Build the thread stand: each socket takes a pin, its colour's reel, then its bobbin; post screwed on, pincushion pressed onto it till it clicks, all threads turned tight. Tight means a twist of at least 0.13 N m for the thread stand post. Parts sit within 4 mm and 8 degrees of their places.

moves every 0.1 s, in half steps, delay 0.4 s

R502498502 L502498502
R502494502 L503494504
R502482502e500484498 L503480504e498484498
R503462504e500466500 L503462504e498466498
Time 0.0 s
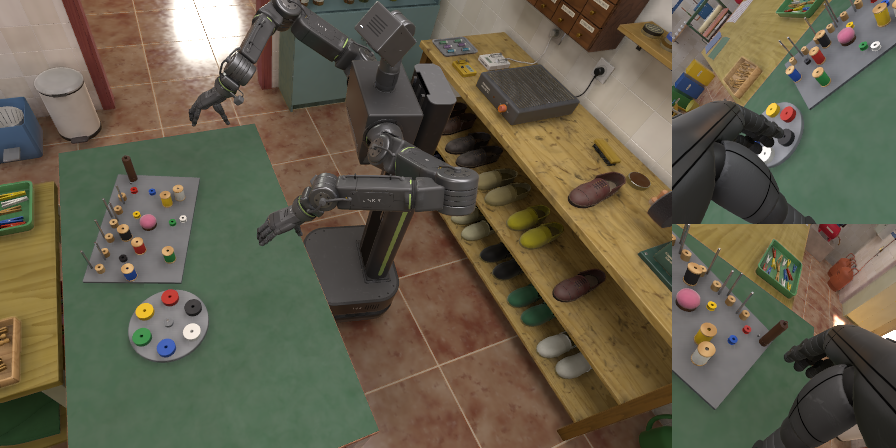C552 R431721509500600500401500485080t513490603i518589604m503590605r489590602l476588586e479668585 L491725412500600500599500516080t513510603i518411604m503410605r489410602l476412586e588669411

R503444504e500450500 L502444502e498450498
R503436504e500444500 L502436502e498446498
R503434504e500444498 L502434502e498446498
R502440502e500446498 L502440502e498446498
R500444502e500448498 L502444502e498446498
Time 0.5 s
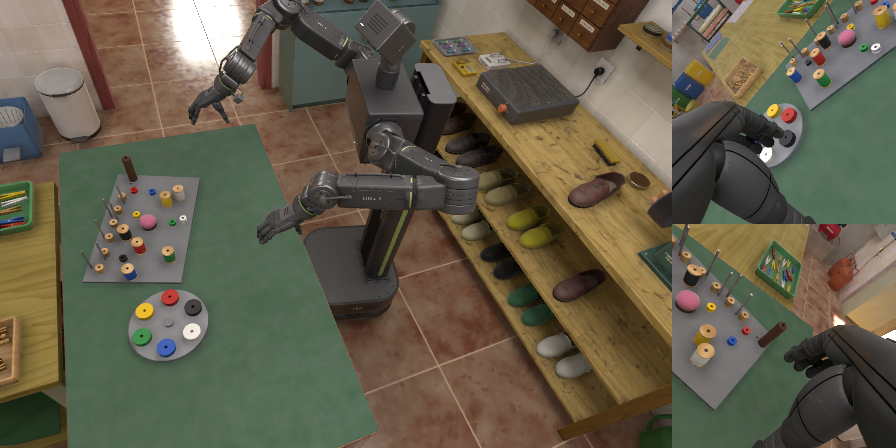C552 R431719509500600500401500485080t513490603i518589604m503590605r489590602l476588586e479665585 L491723413500600500599500516080t513510603i518411604m503410605r489410602l476412586e588667411

R500448502e500448498 L503446504e498448498
R503454504e498450498 L503454504e496448499
R503470504e498462498 L503468504e495458497
hold
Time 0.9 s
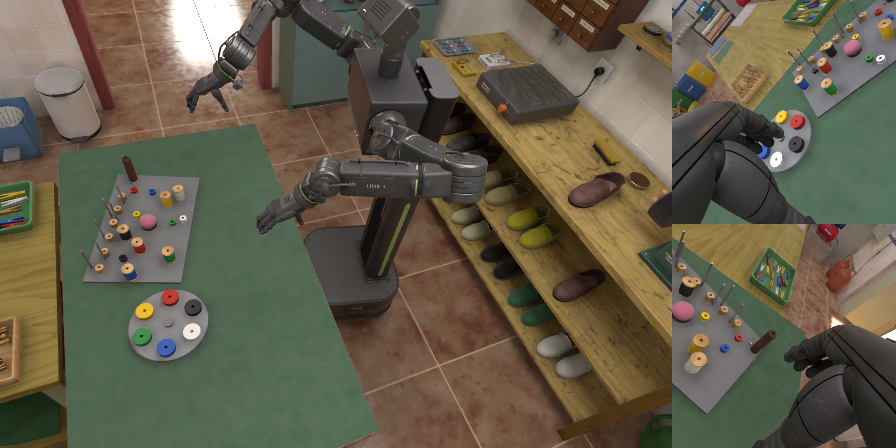C552 R431709509500600500401500485080t513490603i518589604m503590605r489590602l476588586e479656585 L491713413500600500599500516080t513510603i518411604m503410605r489410602l476412586e588657411

hold
hold
hold
hold
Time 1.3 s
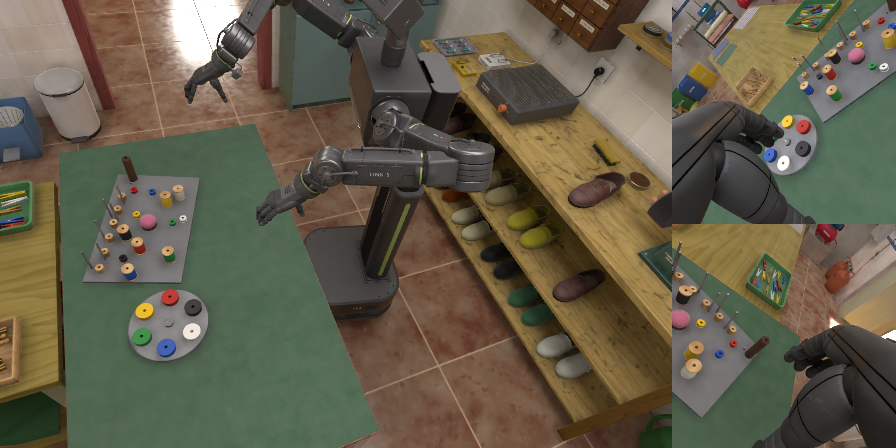C552 R431700509500600500401500485080t513490603i518589604m503590605r489590602l476588586e479647585 L491704413500600500599500516080t513510603i518411604m503410605r489410602l476412586e588648411

hold
B500500503
B500500511
B501501522
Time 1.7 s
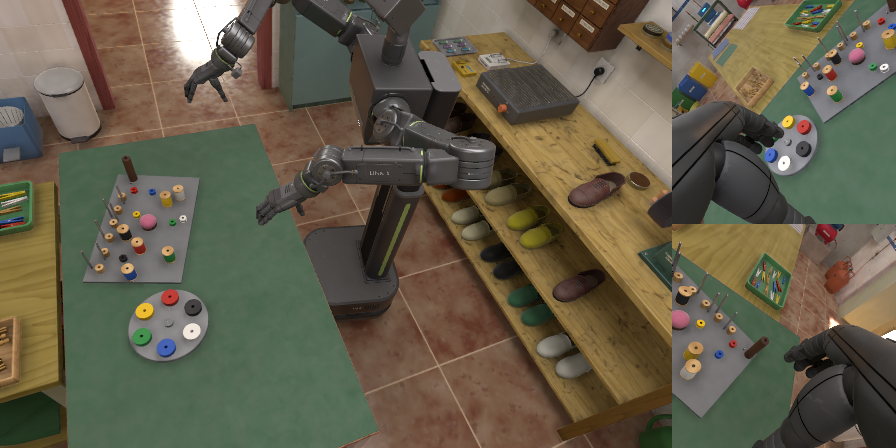C552 R431700509500600500401500485080t513490603i518589604m503590605r489590602l476588586e479646585 L491704412500600500599500516080t513510603i518411604m503410605r489410602l476412586e588647411

B502501533
B502502544
B502502554
L502498502 B503502562
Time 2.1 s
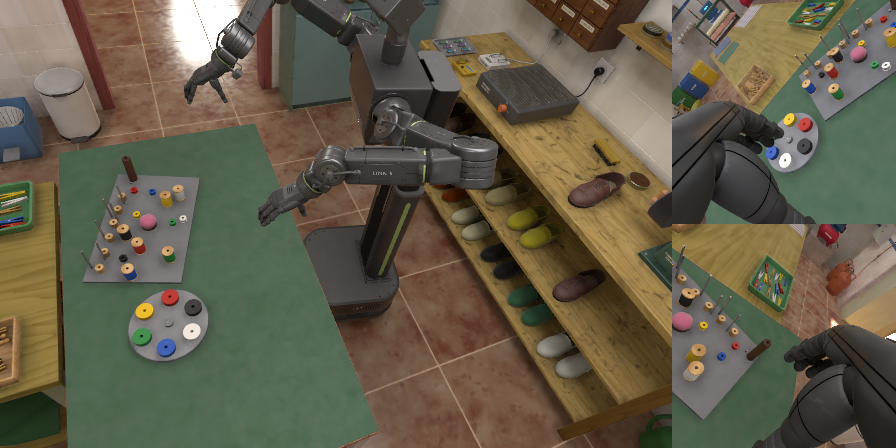C552 R431700507500600500402500483080t513490603i518589604m503590605r489590602l476588586e478646584 L493703411500600500598500517080t513510603i518411604m503410605r489410602l476412586e589647411

B503502569
B503502575
B503503579
B504503582
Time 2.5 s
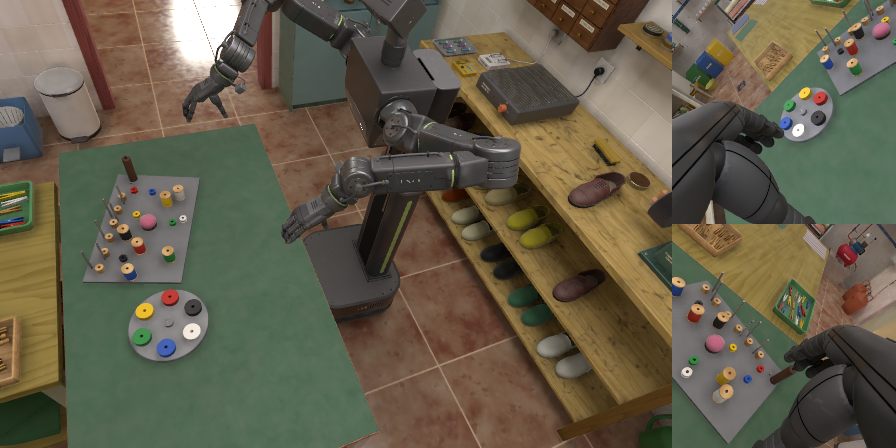C552 R434700487500600500405500470080t513490603i518589604m503590605r489590602l476588586e472646572 L509704401500600500595500530080t513510603i518411604m503410605r489410602l476412586e602647414

B504503584
B503503584
B503503581
B503503577
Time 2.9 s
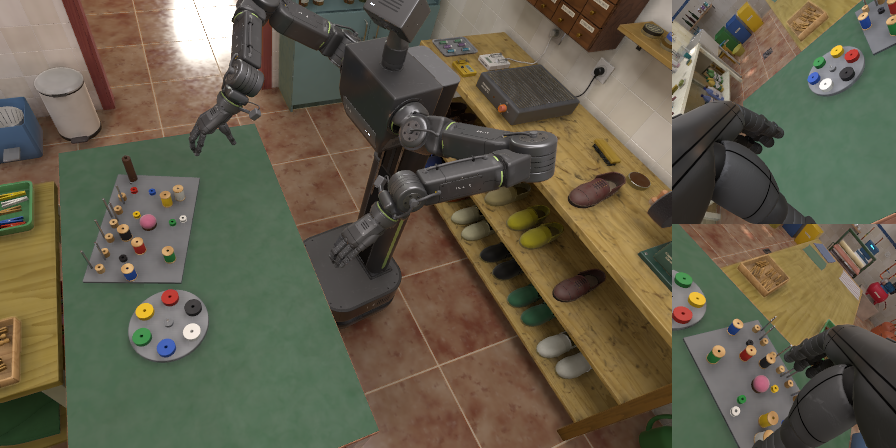C552 R446700457500600500413500450080t513490603i518589604m503590605r489590602l476588586e464646549 L537704389500600500586500550080t513510603i518411604m503410605r489410602l476412586e625647421

B503502572
B503502566
B503502558
B502502549
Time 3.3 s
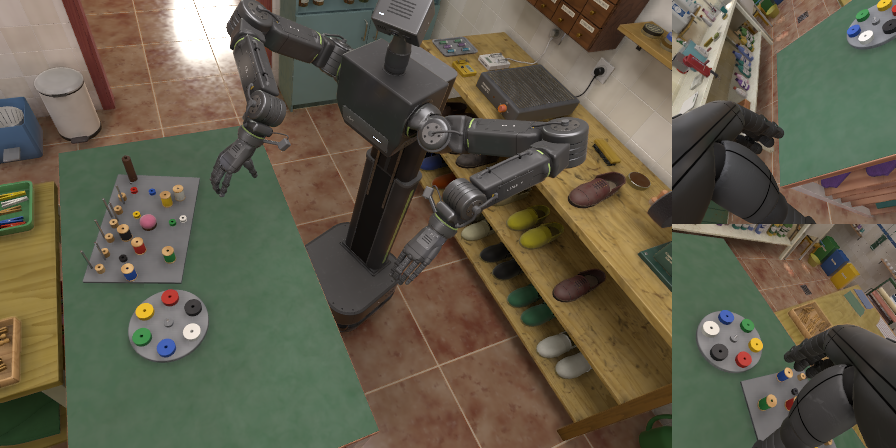C552 R463700431500600501426500433080t513490603i518589604m503590605r489590602l476588586e462646521 L566704383500600500574500567080t513510603i518411604m503410605r489410602l476412586e648647435

B501501539
B501501529
B501501517
B502501508
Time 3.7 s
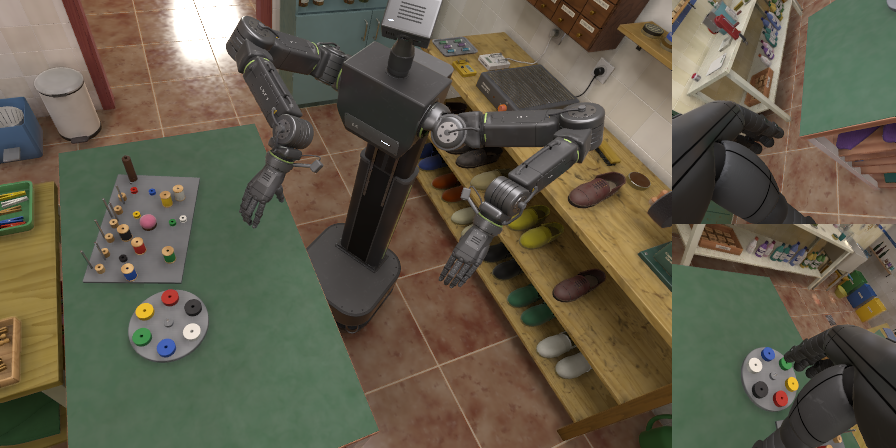C552 R484700409500600500442500419080t513490603i518589604m503590605r489590602l476588586e464646499 L596704384500600500558500581080t513510603i518411604m503410605r489410602l476412586e663647451

B508504509
B518509520
B530516534
B540522546
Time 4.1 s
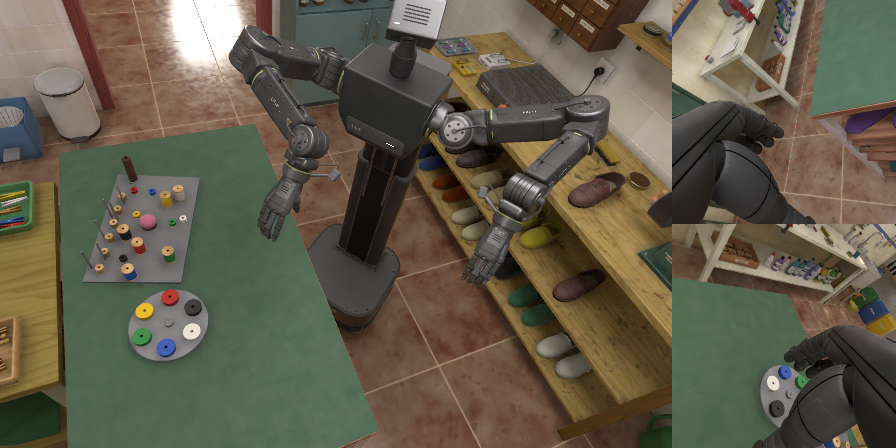C552 R493700403500600500448500415080t513490603i518589604m503590605r489590602l476588586e467646489 L606703386500600500552500585080t513510603i518411604m503410605r489410602l476412586e670647459

B547527554
B551530559
B552530560
B551529559
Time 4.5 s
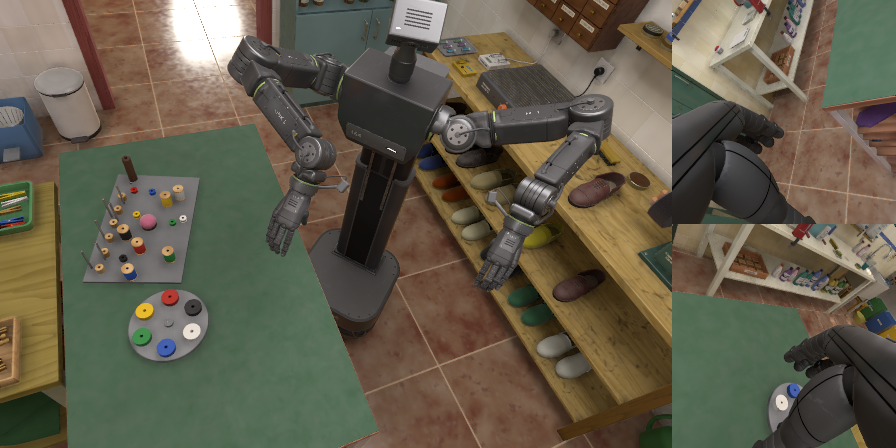C552 R501699390500600500454500411080t513490603i518589604m503590605r489590602l476588586e468646476 L614703380500600500546500589080t513510603i518411604m503410605r489410602l476412586e672647456

B546527554
B540523546
B530517535
B519510522
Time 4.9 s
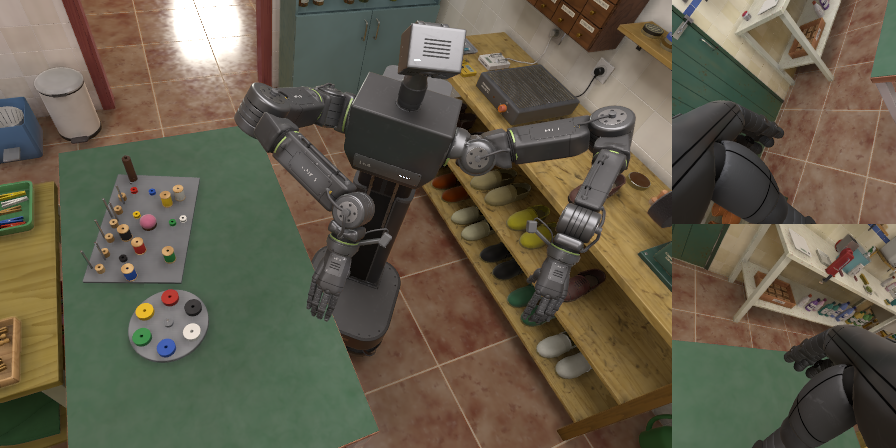C552 R525700354500600501469500405080t513490603i518589604m503590605r489590602l476588586e478646436 L638704363500600501531499595080t513510603i518411604m503410605r489410602l476412586e682647451

hold
hold
hold
hold
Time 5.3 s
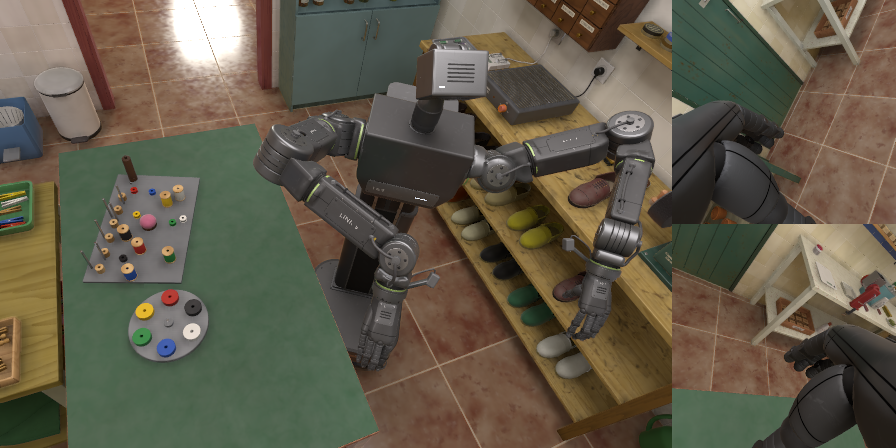C552 R545700333499600500480500402080t513490603i518589604m503590605r489590602l476588586e490646406 L656704356500600501520499598080t513510603i518411604m503410605r489410602l476412586e690647448

hold
hold
hold
hold
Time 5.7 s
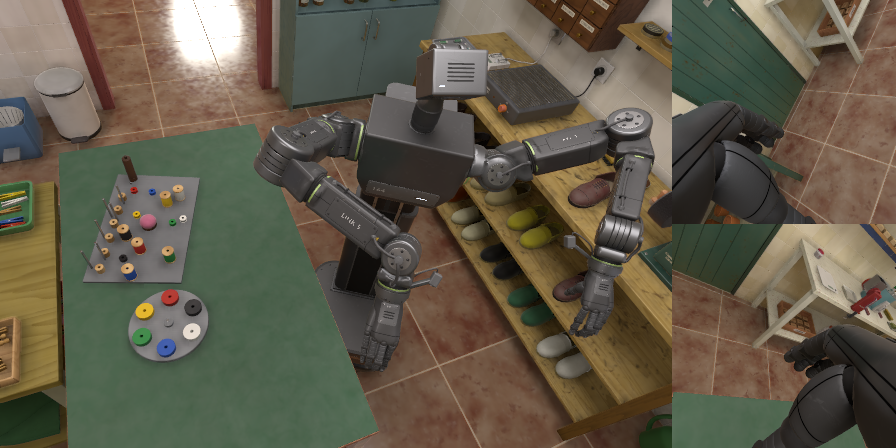C552 R546699333500600500482500402080t513490603i518589604m503590605r489590602l476588586e491646403 L657703357500600500518500598080t513510603i518411604m503410605r489410602l476412586e691647448

hold
hold
hold
hold
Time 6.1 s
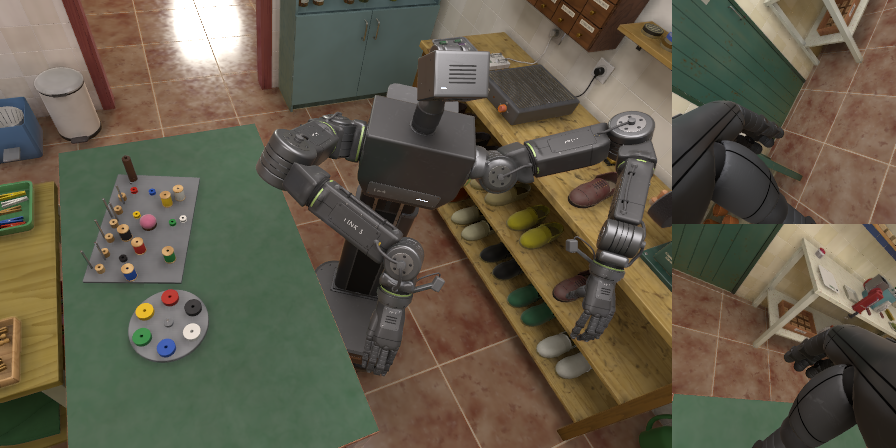C552 R547700331500600500482500402080t513490603i518589604m503590605r489590602l476588586e492646402 L658704355500600501518499598080t513510603i518411604m503410605r489410602l476412586e692647447

hold
Rr500498500
Ri501500500m501500500r500479500l501492504
Ri502500500r501454487l503466504
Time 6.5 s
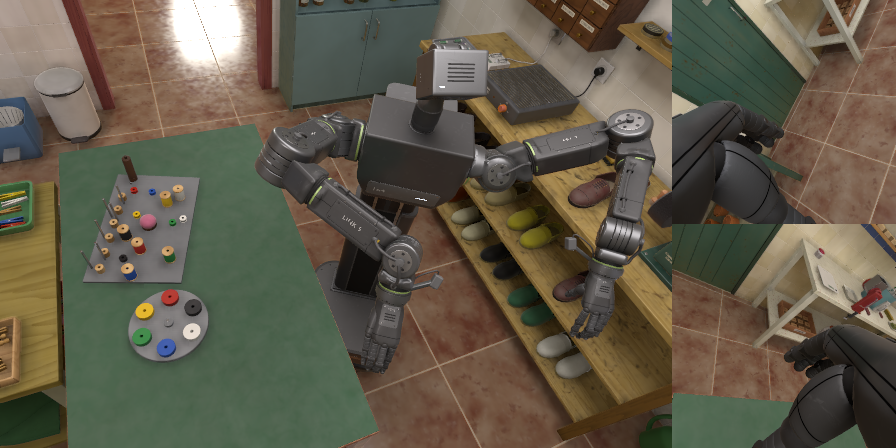C552 R547700332500600500482500402080t513490603i518589604m503590605r489590602l476588586e491646402 L658703356500600500518500598080t513510603i518411604m503410605r489410602l476412586e691647447

Rm502500500r502451465l506448486
Rr502469455l505458464
Rr501491470l502481464
Rr500499487l500498478
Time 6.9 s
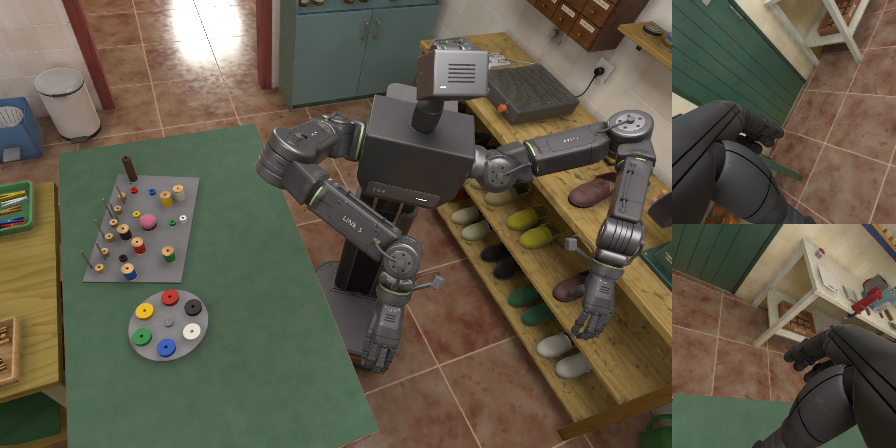C552 R547700332500600500482500402080t513490603i518589604m504590605r490575603l477582589e491646402 L658704356500600500518500598080t513510603i518411604m503410605r489410602l476412586e691647447

Rr500500496l500500494
Rl501500498
R501500504500498498500l501500498
R507504505501496496500
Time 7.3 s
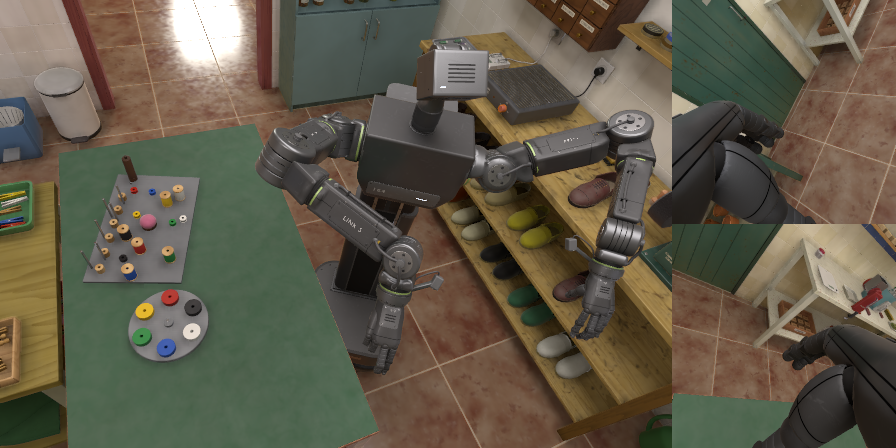C552 R547700332500600500482500402080t513489603i520589604m505590605r491534558l482532555e491646402 L658704356500600500518500598080t513510603i518411604m503410605r489410602l476412586e691647447

R518512510503492492500e492526489
R528518512506488487500e487544482
R537522515508484483500e481560479
R541522516507480477500e478572477
R541522518506478471500e473586480
